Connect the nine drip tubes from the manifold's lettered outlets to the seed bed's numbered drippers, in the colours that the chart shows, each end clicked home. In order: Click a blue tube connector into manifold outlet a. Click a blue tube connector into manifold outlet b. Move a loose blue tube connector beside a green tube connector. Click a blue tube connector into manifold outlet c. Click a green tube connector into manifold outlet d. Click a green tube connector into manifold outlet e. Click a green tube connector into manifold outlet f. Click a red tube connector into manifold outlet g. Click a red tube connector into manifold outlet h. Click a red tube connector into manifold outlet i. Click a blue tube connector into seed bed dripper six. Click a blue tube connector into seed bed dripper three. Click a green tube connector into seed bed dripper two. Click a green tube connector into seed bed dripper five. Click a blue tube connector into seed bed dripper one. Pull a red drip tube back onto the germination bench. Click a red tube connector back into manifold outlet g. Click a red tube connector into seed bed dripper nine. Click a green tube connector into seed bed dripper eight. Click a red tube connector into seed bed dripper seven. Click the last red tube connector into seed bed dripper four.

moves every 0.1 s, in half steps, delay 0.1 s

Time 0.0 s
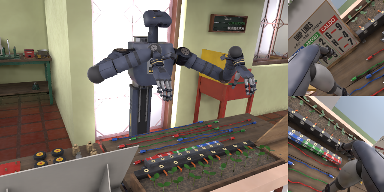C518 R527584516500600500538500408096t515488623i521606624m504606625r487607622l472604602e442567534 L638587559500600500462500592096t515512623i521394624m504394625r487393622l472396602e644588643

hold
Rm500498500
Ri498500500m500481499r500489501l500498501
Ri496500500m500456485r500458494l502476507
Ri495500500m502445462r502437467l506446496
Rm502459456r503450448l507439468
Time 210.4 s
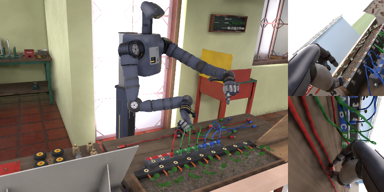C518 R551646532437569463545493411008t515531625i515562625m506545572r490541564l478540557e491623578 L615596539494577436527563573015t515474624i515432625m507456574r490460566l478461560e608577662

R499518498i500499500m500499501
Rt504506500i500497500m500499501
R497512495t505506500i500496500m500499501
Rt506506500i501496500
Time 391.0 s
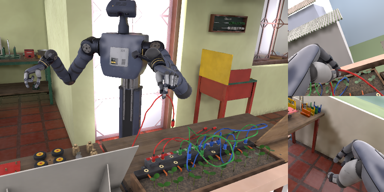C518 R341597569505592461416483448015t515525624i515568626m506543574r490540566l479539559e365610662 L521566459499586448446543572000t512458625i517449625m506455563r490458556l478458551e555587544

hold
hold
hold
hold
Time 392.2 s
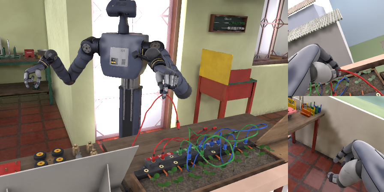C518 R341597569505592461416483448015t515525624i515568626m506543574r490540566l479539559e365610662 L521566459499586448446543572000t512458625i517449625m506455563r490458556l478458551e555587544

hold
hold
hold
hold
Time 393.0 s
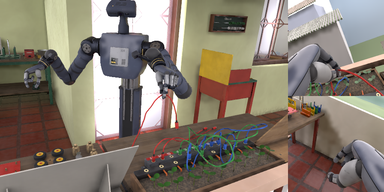C518 R341597569505592461416483448015t515525624i515568626m506543574r490540566l479539559e365610662 L521566459499586448446543572000t512458625i517449625m506455563r490458556l478458551e555587544

hold
hold
hold
hold
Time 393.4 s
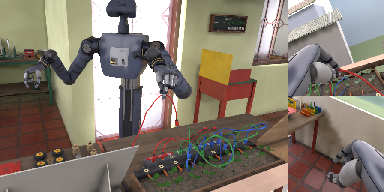C518 R341597569505592461416483448015t515525624i515568626m506543574r490540566l479539559e365610662 L521566459499586448446543572000t512458625i517449625m506455563r490458556l478458551e555587544

hold
hold
hold
hold
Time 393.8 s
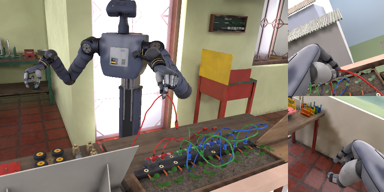C518 R341597569505592461416483448015t515525624i515568626m506543574r490540566l479539559e365610662 L521566459499586448446543572000t512458625i517449625m506455563r490458556l478458551e555587544

hold
hold
hold
hold
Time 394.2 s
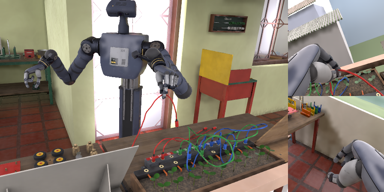C518 R341597569505592461416483448015t515525624i515568626m506543574r490540566l479539559e365610662 L521566459499586448446543572000t512458625i517449625m506455563r490458556l478458551e555587544

hold
hold
hold
hold
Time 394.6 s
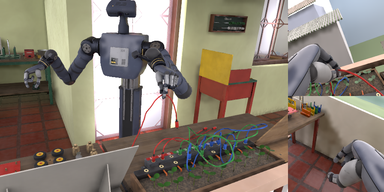C518 R341597569505592461416483448015t515525624i515568626m506543574r490540566l479539559e365610662 L521566459499586448446543572000t512458625i517449625m506455563r490458556l478458551e555587544

hold
hold
hold
hold
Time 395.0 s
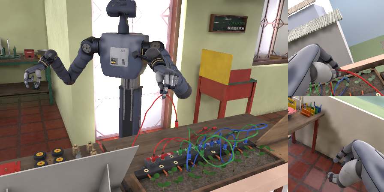C518 R341597569505592461416483448015t515525624i515568626m506543574r490540566l479539559e365610662 L521566459499586448446543572000t512458625i517449625m506455563r490458556l478458551e555587544

hold
hold
hold
hold
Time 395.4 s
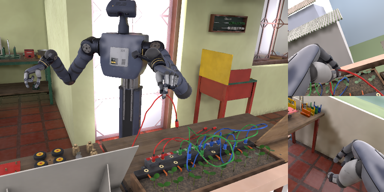C518 R341597569505592461416483448015t515525624i515568626m506543574r490540566l479539559e365610662 L521566459499586448446543572000t512458625i517449625m506455563r490458556l478458551e555587544

hold
hold
hold
hold
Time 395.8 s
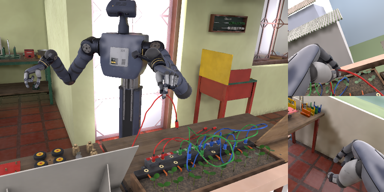C518 R341597569505592461416483448015t515525624i515568626m506543574r490540566l479539559e365610662 L521566459499586448446543572000t512458625i517449625m506455563r490458556l478458551e555587544

hold
hold
hold
hold
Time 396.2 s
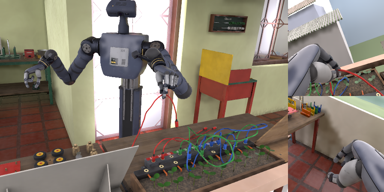C518 R341597569505592461416483448015t515525624i515568626m506543574r490540566l479539559e365610662 L521566459499586448446543572000t512458625i517449625m506455563r490458556l478458551e555587544

hold
hold
hold
hold
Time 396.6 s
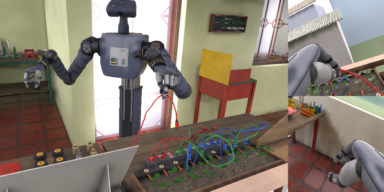C518 R341597569505592461416483448015t515525624i515568626m506543574r490540566l479539559e365610662 L521566459499586448446543572000t512458625i517449625m506455563r490458556l478458551e555587544

hold
hold
hold
L500490500500504500500
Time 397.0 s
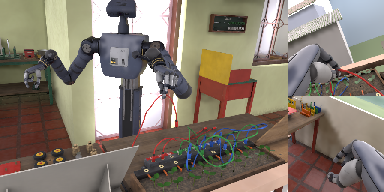C518 R341597569505592461416483448015t515525624i515568626m506543574r490540566l479539559e365610662 L521566459499586448446543572000t512458625i517449625m506455563r490458556l478458551e555587544

L500480500500508500500
L501470502499510498500
L501462504499512496500
L501448504499514496500
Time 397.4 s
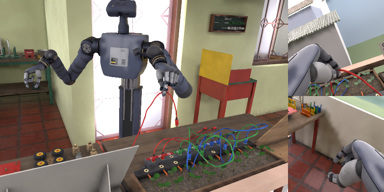C518 R341597569505592461416483448015t515525624i515568626m506543574r490540566l479539559e365610662 L520562459497586448450544575000t512458625i517449625m506455563r490458556l478458551e555585544

L500436506497518495500
L498428509494520493500
L495424514494522491500
L492424519493526489500
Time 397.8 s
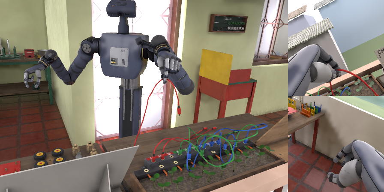C518 R341597569505592461416483448015t515525624i515568626m506543574r490540566l479539559e365610662 L520549460494584447462547580000t512458625i517449625m506455563r490458556l478458551e557579541

L492428525493528487500e521460494
L498440540493526487500e530470504
L502452555491524488500e533484514
L510464568491522488500e537494523
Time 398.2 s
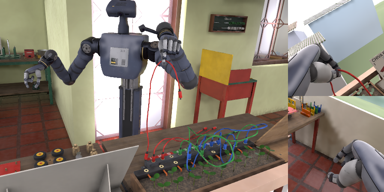C518 R341597569505592461416483448015t515525624i515568626m506543574r490540566l479539559e365610662 L519534466491582444483554582000t512458625i517449625m506455563r490458556l478458551e561571540

L519474573491518488500
L531484568493512487500
L543492559495506489500
L555500552497502490500
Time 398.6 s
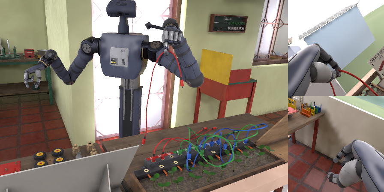C518 R341597569505592461416483448015t515525624i515568626m506543574r490540566l479539559e365610662 L523527481491579439500561579000t512458625i517449625m506455563r490458556l478458551e570570546

L564502545498500492500
L567504542498500494500
L560504538498500494500
L537504521499500496500
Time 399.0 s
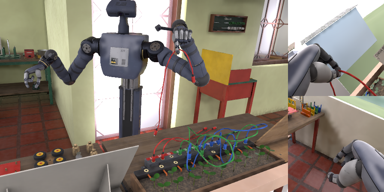C518 R341597569505592461416483448015t515525624i515568626m506543574r490540566l479539559e365610662 L536527491495577437504563577000t512458625i517449625m506455563r490458556l478458551e580573558

hold
hold
hold
hold
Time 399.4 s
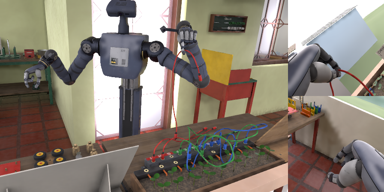C518 R341597569505592461416483448015t515525624i515568626m506543574r490540566l479539559e365610662 L541528494496577436505564577000t512458625i517449625m506455563r490458556l478458551e581575561

hold
hold
hold
hold
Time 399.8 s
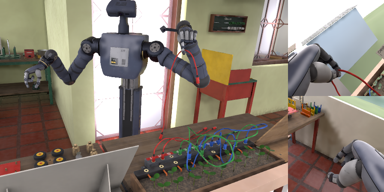C518 R341597569505592461416483448015t515525624i515568626m506543574r490540566l479539559e365610662 L541528494497577436505564577000t512458625i517449625m506455563r490458556l478458551e582575561

hold
hold
hold
hold
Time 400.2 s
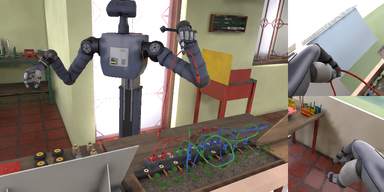C518 R341597569505592461416483448015t515525624i515568626m506543574r490540566l479539559e365610662 L541528494497577437505564577000t512458625i517449625m506455563r490458556l478458551e582575561

hold
hold
hold
hold
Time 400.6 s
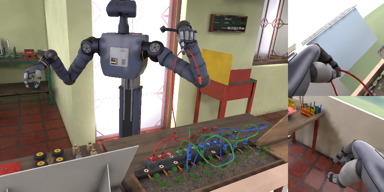C518 R341597569505592461416483448015t515525624i515568626m506543574r490540566l479539559e365610662 L541528494497577437505564577000t512458625i517449625m506455563r490458556l478458551e582575561

hold
hold
hold
hold
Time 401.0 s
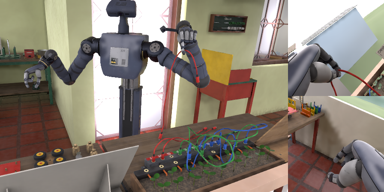C518 R341597569505592461416483448015t515525624i515568626m506543574r490540566l479539559e365610662 L541528494497577437505564577000t512458625i517449625m506455563r490458556l478458551e582575561

hold
hold
hold
hold
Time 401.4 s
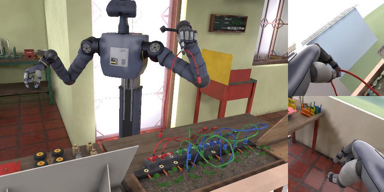C518 R341597569505592461416483448015t515525624i515568626m506543574r490540566l479539559e365610662 L541528494497577437505564577000t512458625i517449625m506455563r490458556l478458551e582575561

hold
hold
hold
hold
